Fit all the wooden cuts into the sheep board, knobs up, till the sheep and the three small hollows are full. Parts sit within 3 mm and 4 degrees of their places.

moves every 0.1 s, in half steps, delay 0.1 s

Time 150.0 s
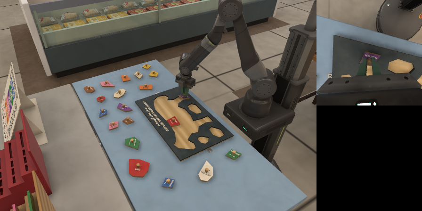C540 R537730549501600501575500434013e576592524

hold
R503502500
hold
hold
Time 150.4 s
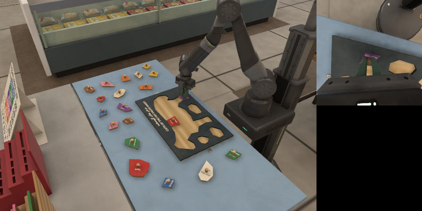C540 R537731549500600500575500434013e575592525

R501500499500500500515
hold
hold
hold
hold
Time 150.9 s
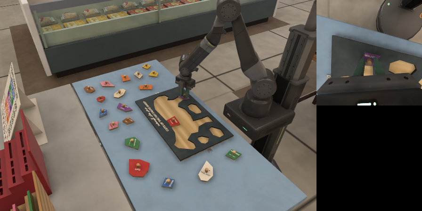C540 R537732549500600500575500434028e575592525

hold
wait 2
R501476499
R497456494
R478450468501502501500
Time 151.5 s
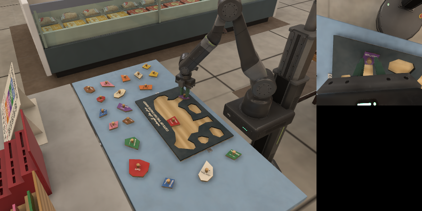C540 R536727548500600500575500434028e579590524

R456458442
R441472423500502500500
R434488419500504500500
R435498416500504500500
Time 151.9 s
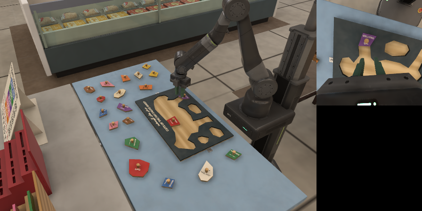C540 R525721534500600501573501432028e579589515

R435500416499504501500
R433498415499504501500
R433498415499504501500
R435500416499504501500
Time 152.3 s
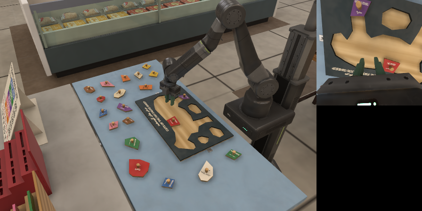C540 R510721515500600501571501430028e572594506

R435500416499504501500
R435498416
R435498416499504501500
R436498417
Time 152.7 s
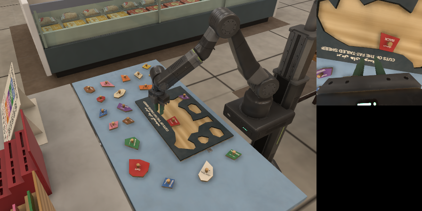C540 R495721496500600501569501428028e564601497

R435498416499504501500
R435500416500504500500
R435500416500504500500
R433500417499504501500
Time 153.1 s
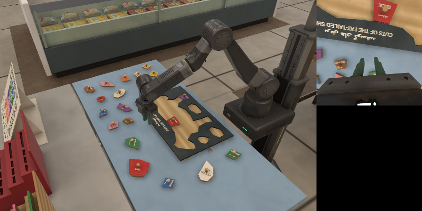C540 R480721478500600501567501426028e557610487

R436500420499504501500
R444506429
R454514439499502501500
R470520460
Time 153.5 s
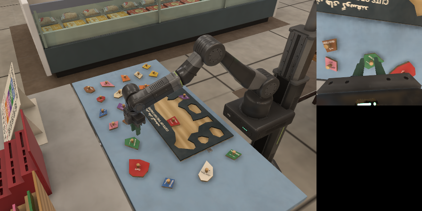C540 R468723462500600501565500424028e549623479

R485522478
R495512491
R499504499
hold
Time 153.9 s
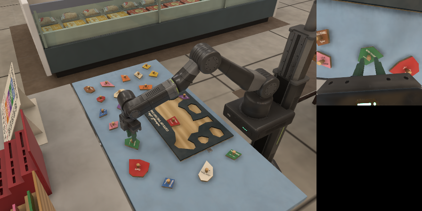C540 R465726459500600500565500424028e547627477

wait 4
R503496503
hold
R501498501
hold
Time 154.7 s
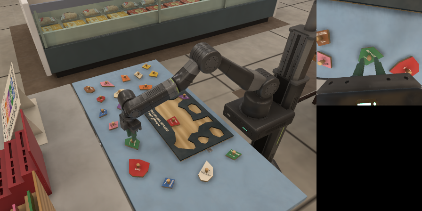C540 R466726460500600500565500424028e547626477

hold
R501516499
R501532499
R501534499
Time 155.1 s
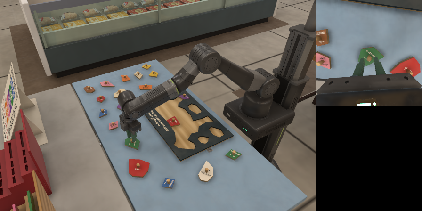C540 R465729459500600500565500424028e546628477

R503524500
hold
hold
R501498501
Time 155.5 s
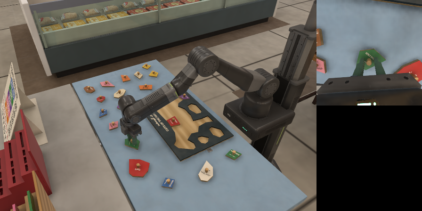C540 R466733459500600500565500424028e546630476

R501500501500500500472
hold
hold
hold
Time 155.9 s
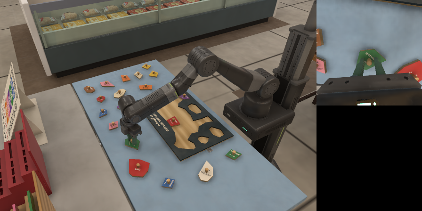C540 R465733459500600500565500424028e545630476

hold
hold
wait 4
R503476500
R507454502
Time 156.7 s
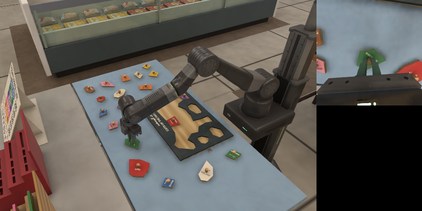C540 R466731459500600500565500424013e546629476

R529440511500494500500
R556442524500488500500
R577450532500482500500
R588466538500480500500
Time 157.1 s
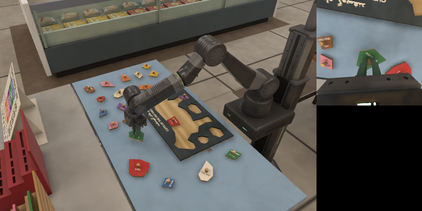C540 R476720464499600500571500430013e555615480

R595480540501478499500
R596488541501478499500
R596494541501478499500
R598496542500478500500
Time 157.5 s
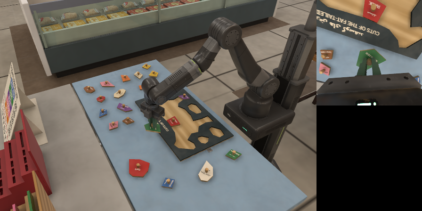C540 R496717473499600500582501442013e568601486

R598498542499478499500
R596498541501478499500
R596498541501478499500
R596500541500478500500
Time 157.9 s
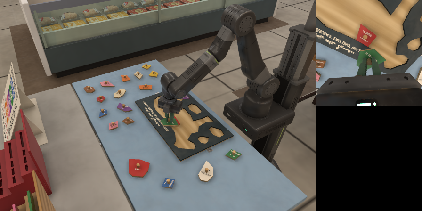C540 R517717482500600500590500457013e580591491

R595506540500478500500
R591514538501480499500
R571530529501484499500
R547542521500488500500
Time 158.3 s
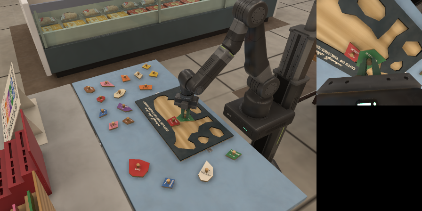C540 R536721490499600500596501471013e589586495

R524542511
R508532503
R503518500
hold
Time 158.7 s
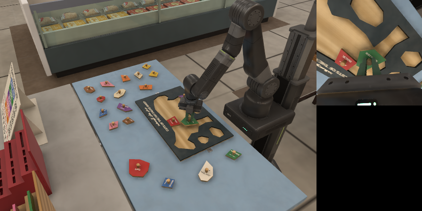C540 R539728491500600500596501473013e584589493

hold
hold
R500502500
R500506500
R501510499
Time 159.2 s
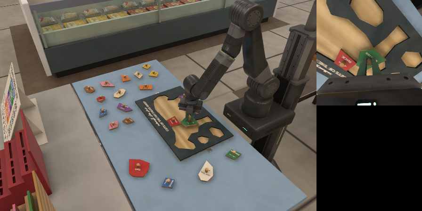C540 R539728491499600500596501473013e584589493

R501512499
R500514500
R501512501
hold
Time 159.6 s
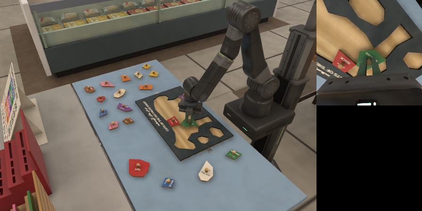C540 R538731491500600500596501473013e581591492

R503502500
hold
hold
R503502500500500500515
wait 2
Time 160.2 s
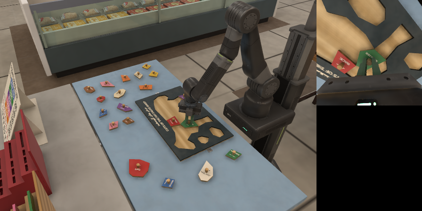C540 R538732491500600500596500473020e581591491

hold
hold
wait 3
R501480501
R503460497
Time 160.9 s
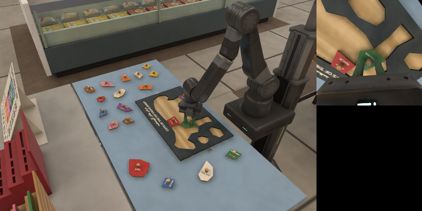C540 R538731491500600500596500473028e582590492

R522450479
R541454459
R557468441
R564484431
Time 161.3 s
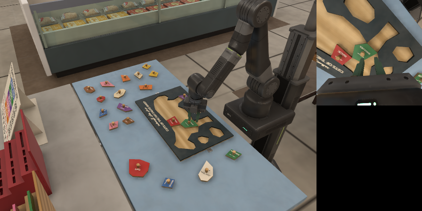C540 R546721483499600500596501473028e595584492

R567494428
R569498427
R569500427499500499500
R569500427
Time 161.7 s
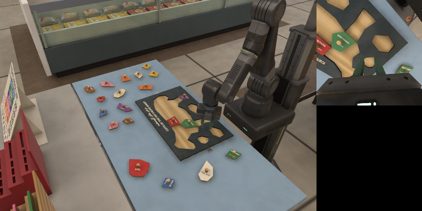C540 R561721467499600501596501473028e604583487

R567500428
R567500428
R567502428
R566504430
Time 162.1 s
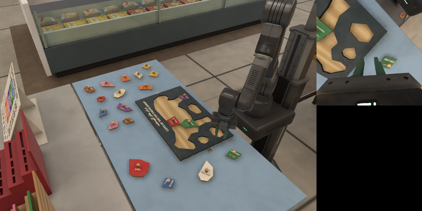C540 R575721452499600501596501473028e612582481

R557510438
R544516450
R528520468
R516522482
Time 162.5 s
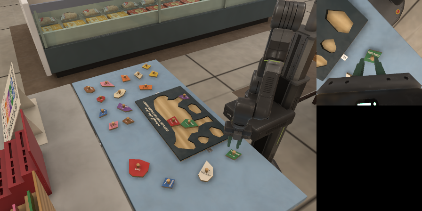C540 R585724441499600501596501473028e616584474

R507514493
hold
hold
hold
hold
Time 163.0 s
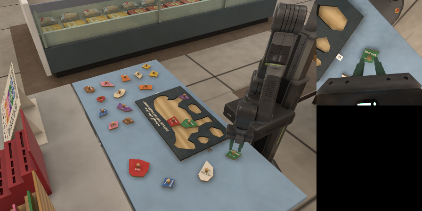C540 R586726440500600500596500473028e616585472

R499500501
hold
R500502503
R500500503
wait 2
R500518500
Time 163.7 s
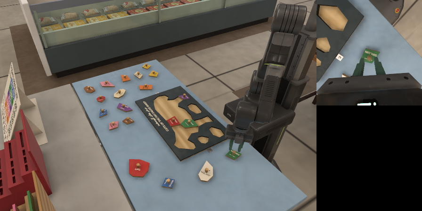C540 R586726440500600500596500473028e615585471

R501534499
R501534499
R500524500
R500512503
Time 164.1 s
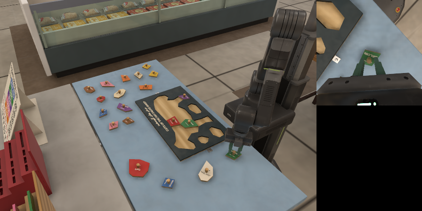C540 R586731439500600500596500473028e614588466

hold
hold
R500498503500500500472
hold
hold
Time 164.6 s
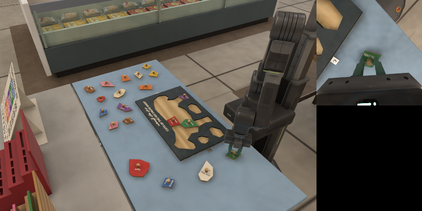C540 R586733440500600500596500473028e613589464

hold
hold
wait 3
R500478500
R496456504
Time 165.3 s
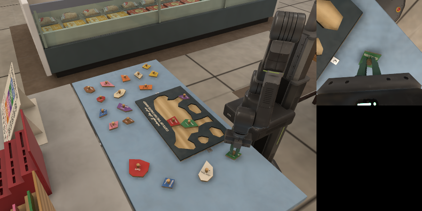C540 R586731439500600500596500473013e613588466

R478442523500502500500
R458440543500506500500
R440452559500508500500
R430470569500508500500
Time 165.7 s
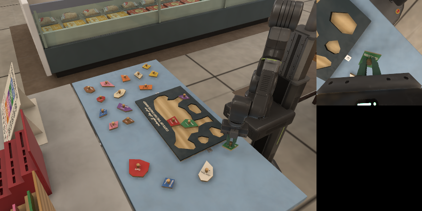C540 R578720447500600500595500470013e614582480

R426484573500508500500
R424490571501508501500
R423494573501510501500
R424498574501510501500
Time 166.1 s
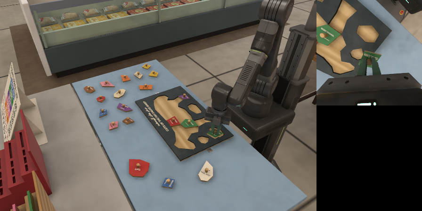C540 R561717463501600499593499464013e607582488

R424500574501508501500
R424500574501508501500
R424502574503510500500
R424502574503510500500
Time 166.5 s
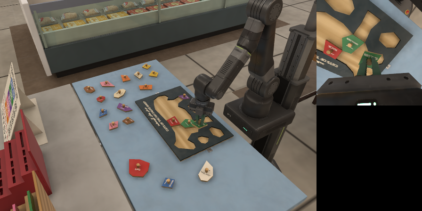C540 R545717479501600499590499457013e597583492

R423500573501508501500
R423500573501508501500
R424502574501510501500
R424502574501510501500
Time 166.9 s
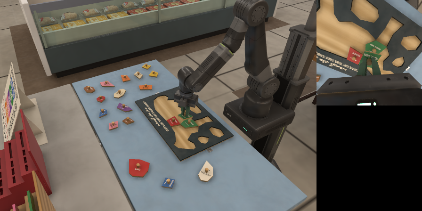C540 R528717494501600499587499451013e586587498

R424500574501508501500
R426502573501508501500
R427508571501510501500
R429516567501508501500
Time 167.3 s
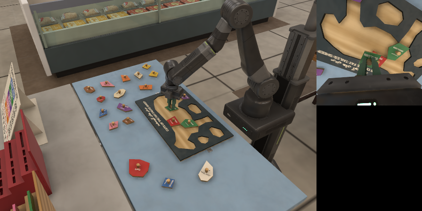C540 R511718510500600500584500446013e575592504

R443530554501506501500
R464542537501504501500
R484540518
R497532506
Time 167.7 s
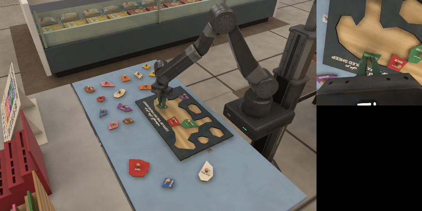C540 R502726519500600500582500443013e564599508

R503516500
R501504499500502500500
hold
R503498497500500500500
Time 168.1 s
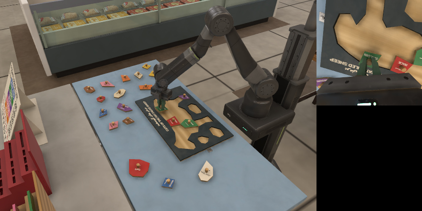C540 R502728519500600500582500442013e563600508

hold
R503498500
R503498500
R504498499
hold
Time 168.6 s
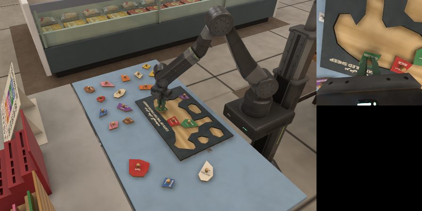C540 R502728519500600500582500443013e563600508

hold
hold
R503502500
R503506500
R503508500
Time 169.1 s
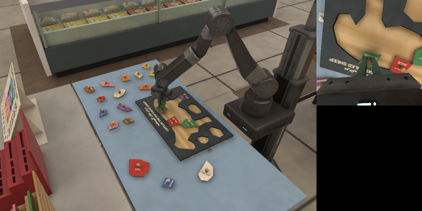C540 R503728519500600500582500443013e563600508

R503510500
R503512500
R501510499
R501504499
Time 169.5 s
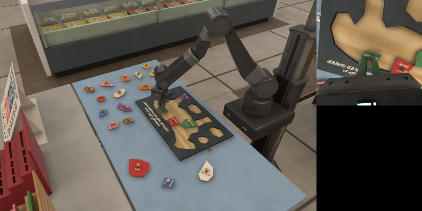C540 R503731519500600500582500443013e561602507

hold
R503500500
hold
R503500500500500500515
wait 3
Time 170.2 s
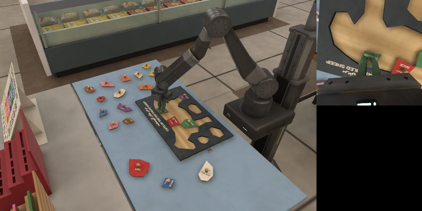C540 R503731519500600500582500443013e561602508

hold
hold
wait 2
R501476499
R499456493500502500500
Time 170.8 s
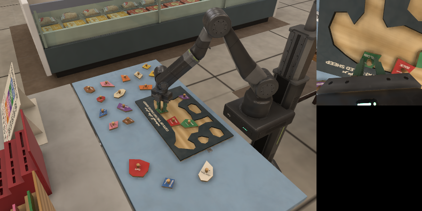C540 R503730519500600500582500443028e562601508

R491448464500512500500
R482456432500524500500
R476472410500532500500
R473486402500536500500
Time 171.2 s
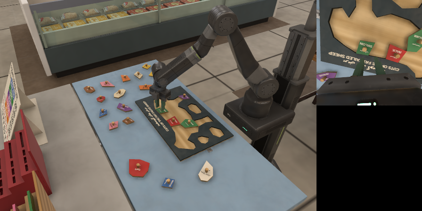C540 R499721506500600500572500430028e566599502

R473496399500536500500
R473498399499536501500
R473500399499536501500
R472498397499536501500
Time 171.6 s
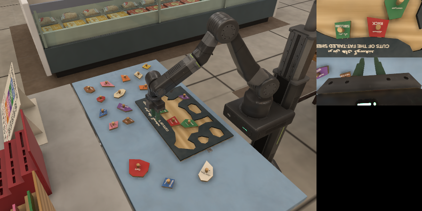C540 R493721484500600500550500414028e564603491

R472500397500536500500
R473498399500536500500
R473498399499536501500
R473498399499536501500
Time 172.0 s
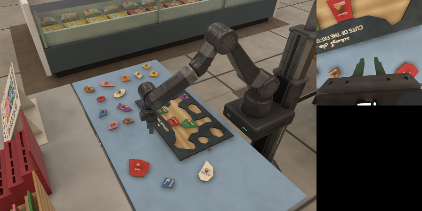C540 R486721461500600500525500403028e561610479

R472500400499534501500
R470500399499534501500
R472500400500536500500
R473502402500536500500
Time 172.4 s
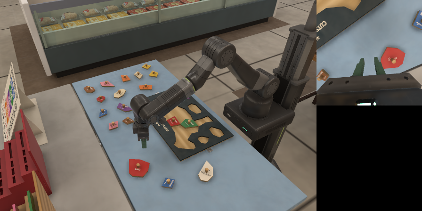C540 R480721439500600501498501400028e557620468

R476506413499530501500
R482512429499526501500
R489520453499518501500
R494522476499508501500
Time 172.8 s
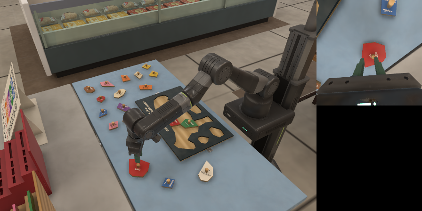C540 R476724423500600501479501402028e554631459

R497514491
hold
hold
hold
R501498501500502500500
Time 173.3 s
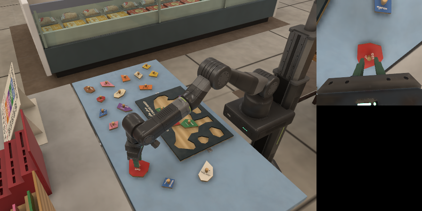C540 R475726422500600500478500402028e554633458

R501500501
R501516501
R500530500
R501532501
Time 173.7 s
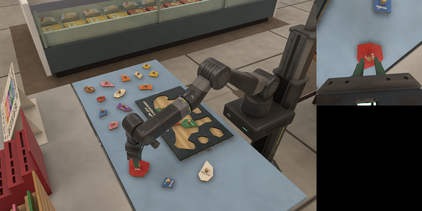C540 R475728422500600500477500403028e553635458

R501522501
R501510501
hold
hold
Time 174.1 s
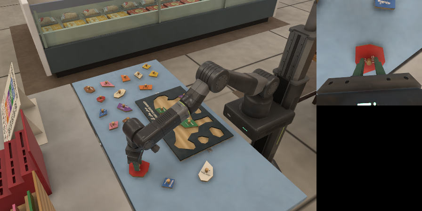C540 R475733422500600500477500403028e552636457

R501498501500500500472
hold
hold
hold
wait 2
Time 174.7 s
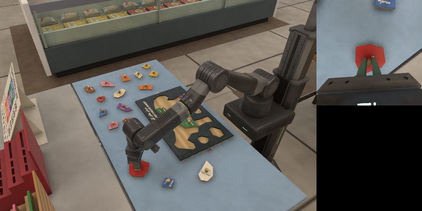C540 R475733422500600500477500403013e552636457

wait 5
R500498503
hold
R501498501
hold
R501494501
